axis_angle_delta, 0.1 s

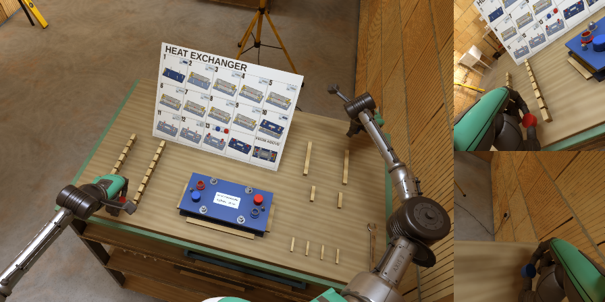R 476 -722 78, -1 0 -100, 12 -99 0, 10, tips 17 28 106, 18 64 108, 6 44 71, -10 40 63, -21 39 57. L 599 18 71, 0 0 -100, -78 62 0, 10, tips 17 -28 106, 18 -64 108, 6 -44 71, -10 -40 63, -21 -40 56. Base. Camera 98 9 907, 50 -32 -81, -50 -87 4

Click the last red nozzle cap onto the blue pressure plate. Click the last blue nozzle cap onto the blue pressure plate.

right position: 0.1 4.3 4.0; rotation: 0.00 0.00 1.00 12.0; gripper: 0.0; thumb: 0.0 0.5 -0.2; index: 0.1 -0.6 -0.2; middle: 0.0 0.0 -0.2; ring: 0.0 0.0 -0.2; little: 0.1 0.0 -0.2
left position: 1.2 -3.0 4.2; rotation: 0.00 0.00 1.00 15.0; gripper: 0.0; thumb: 0.1 -0.5 -0.2; index: 0.1 0.7 -0.2; middle: 0.0 0.0 -0.2; ring: 0.0 0.0 -0.2; little: 0.0 0.0 -0.1
base: 0.0 0.0 0.0
